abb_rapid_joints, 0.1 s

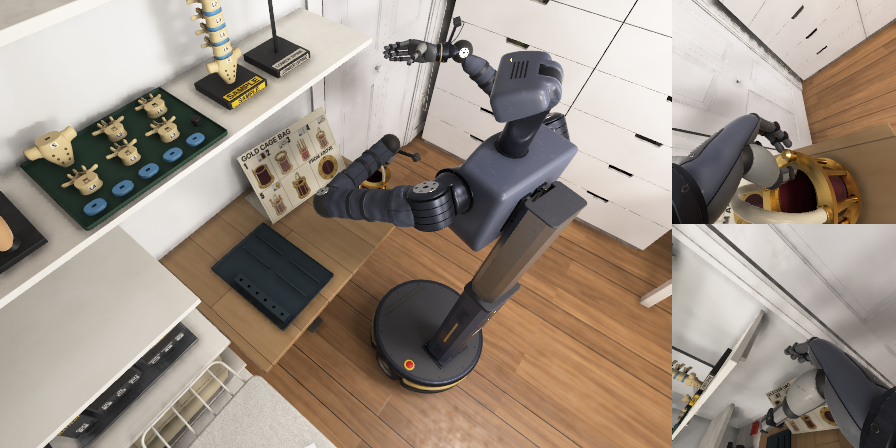R joints 48 43 -25 102 -89 43 -111, 600 -122 1340, 1 100 -4, 100 -1 -9, 96, tips 15 -12 123, 21 106 124, 4 106 125, -13 107 122, -28 104 102. L joints 57 26 -80 109 37 -64 25, 479 -20 982, 14 10 -99, -57 82 1, 25, tips 15 -27 125, 24 -66 125, 7 -67 125, -10 -40 66, -22 -40 59. Torso joints 827. Base. Camera -257 742 2058, 47 -33 -82, -57 -82 0
T_ROB_R: MoveAbsJ [47.7,43.0,-25.2,102.2,-88.6,43.3,-111.1], vmax, fine, tool0;
T_ROB_R: g_MoveTo 96.0;
T_ROB_R: Set_thumb [14.9,-12.1,123.1];
T_ROB_R: Set_index [21.1,105.7,124.2];
T_ROB_R: Set_middle [3.9,106.3,125.3];
T_ROB_R: Set_ring [-12.5,106.7,121.6];
T_ROB_R: Set_little [-28.1,104.4,102.2];
T_ROB_L: MoveAbsJ [57.4,26.4,-80.2,108.9,36.7,-64.3,25.4], vmax, fine, tool0;
T_ROB_L: g_MoveTo 25.1;
T_ROB_L: Set_thumb [14.6,-26.6,124.7];
T_ROB_L: Set_index [24.1,-66.5,125.0];
T_ROB_L: Set_middle [6.5,-66.9,125.2];
T_ROB_L: Set_ring [-10.2,-39.9,65.7];
T_ROB_L: Set_little [-21.7,-39.7,58.6];
Set_torso [826.5];
Set_base [0.0,0.0,0.0];

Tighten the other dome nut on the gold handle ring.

T_ROB_R: Set_thumb [14.9,-12.0,123.1];
T_ROB_L: MoveAbsJ [52.8,19.1,-77.6,108.9,21.7,-84.0,49.6], vmax, fine, tool0;
T_ROB_L: g_MoveTo 24.6;
T_ROB_L: Set_thumb [14.7,-26.5,124.7];
T_ROB_L: Set_index [24.3,-65.8,125.3];
T_ROB_L: Set_middle [6.4,-66.2,125.1];
T_ROB_L: Set_ring [-10.3,-40.6,65.1];
T_ROB_L: Set_little [-21.7,-39.8,59.3];
